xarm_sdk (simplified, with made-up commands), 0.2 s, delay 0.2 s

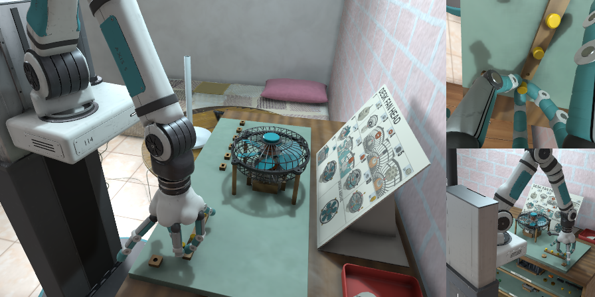R 464 -134 56, 3 -6 -100, 90 -44 6, 9, tips 0 -11 145, 109 -35 133, 8 12 148, -8 10 147, -112 -37 129. Base. Camera 731 -505 567, -35 78 -52, 91 41 0
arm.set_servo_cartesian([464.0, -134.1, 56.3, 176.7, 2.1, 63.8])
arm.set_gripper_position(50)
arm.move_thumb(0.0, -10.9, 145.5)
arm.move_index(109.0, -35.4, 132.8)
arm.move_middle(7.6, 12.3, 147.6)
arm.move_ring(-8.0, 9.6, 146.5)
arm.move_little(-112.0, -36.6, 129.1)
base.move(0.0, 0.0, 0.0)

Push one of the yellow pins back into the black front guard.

arm.set_servo_cartesian([471.7, -126.5, 43.6, 176.7, 2.1, 63.9])
arm.set_gripper_position(0)
arm.move_thumb(0.0, -1.9, 140.4)
arm.move_index(110.7, -35.9, 131.1)
arm.move_middle(2.4, 3.0, 142.5)
arm.move_ring(-4.0, 3.8, 143.0)
base.move(0.0, 0.2, 0.0)
